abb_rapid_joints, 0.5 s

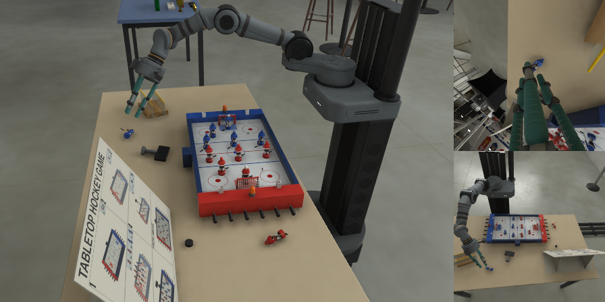R joints 34 -25 62 54 29 49 -19, 829 -54 86, 51 37 -78, -32 -76 -57, 35. Torso joints 708. Base. Camera 728 1236 739, -17 -82 -55, -98 19 1
MoveAbsJ [33.7,-24.9,62.2,54.2,28.9,48.8,-19.3], vmax, fine, tool0;
g_MoveTo 35.5;
Set_torso [707.9];
Set_base [0.0,0.0,0.0];

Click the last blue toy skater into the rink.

MoveAbsJ [32.9,-18.6,72.2,44.0,37.5,62.2,-21.9], vmax, fine, tool0;
